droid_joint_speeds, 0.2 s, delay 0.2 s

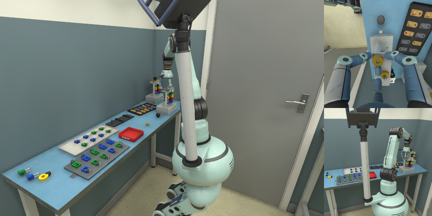R joints 52 17 90 8 67 -21, 310 -384 211, 0 0 -100, 83 -55 0, 35, tips 0 -25 146, 22 13 146, -22 13 146. Torso joints 244. Base. Camera -291 897 597, 41 -84 -36, -89 -45 3

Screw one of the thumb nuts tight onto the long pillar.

[0.00, -0.01, 0.01, 0.01, -0.01, -2.22, 0.93, 0.000, -0.011, 0.007, 0.011, 0.001, 0.006, -0.008, 0.002, 0.007, 0.000, 0.000, 0.000, 0.00]
